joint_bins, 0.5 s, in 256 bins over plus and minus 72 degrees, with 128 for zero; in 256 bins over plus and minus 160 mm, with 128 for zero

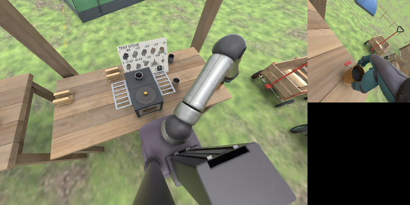R joints 54 56 -19 83 65 11 -51, 327 -580 91, 0 0 -100, 37 -93 0, 50, tips 14 14 124, 24 80 125, 6 79 125, -10 40 59, -21 40 54. Torso joints 598. Base. Camera 0 131 802, 41 -14 -90, -32 -95 0

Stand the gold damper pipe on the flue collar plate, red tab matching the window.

126 118 127 134 123 134 125 94 128 128 128 128 128 128 128 128 128 128 129 127 127 129 125 128 128 128 128
